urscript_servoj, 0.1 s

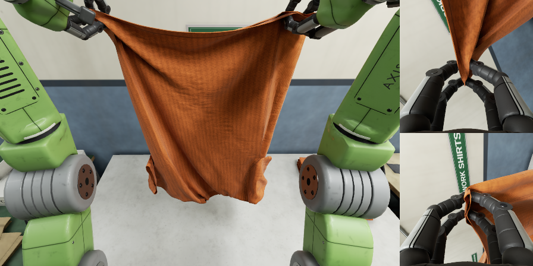R joints 9 47 81 57 135 151 -53, 560 -200 811, 93 14 -33, -35 9 -93, 0, tips 19 -2 147, 18 12 147, -18 7 148, -18 -7 148. L joints 10 47 81 57 134 153 90, 557 209 810, 93 -12 -34, -25 49 -84, 0, tips 21 4 146, 18 -5 147, -18 -7 148, -18 3 146. Torso joints 786. Base. Head 0 37. Camera 121 0 847, 79 0 -61, 0 -100 0
servoj([0.1493, 0.8230, 1.4058, 0.9965, 2.3534, 2.6336, -0.9263]) # right
rq_move(255) # right
set_thumb([0.019, -0.002, 0.147]) # right
set_index([0.018, 0.012, 0.147]) # right
set_middle([-0.018, 0.007, 0.148]) # right
set_ring([-0.018, -0.007, 0.148]) # right
servoj([0.1749, 0.8289, 1.4085, 0.9925, 2.3306, 2.6752, 1.5743]) # left
rq_move(255) # left
set_thumb([0.021, 0.004, 0.146]) # left
set_index([0.018, -0.005, 0.147]) # left
set_middle([-0.018, -0.007, 0.148]) # left
set_ring([-0.018, 0.003, 0.146]) # left
set_torso([0.786])
set_base([0.000, 0.000, 0.0000])
set_head([-0.0006, 0.6496])

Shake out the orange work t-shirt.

rq_move(254) # right
set_thumb([0.019, 0.031, 0.123]) # right
set_index([0.018, -0.035, 0.112]) # right
set_middle([-0.018, -0.038, 0.110]) # right
set_ring([-0.018, 0.038, 0.110]) # right
servoj([0.1749, 0.8300, 1.4074, 0.9919, 2.3304, 2.6754, 1.5758]) # left
set_thumb([0.019, -0.028, 0.124]) # left
set_index([0.018, 0.040, 0.111]) # left
set_middle([-0.018, 0.040, 0.110]) # left
set_ring([-0.018, -0.040, 0.111]) # left
set_base([0.000, 0.000, 0.0003])
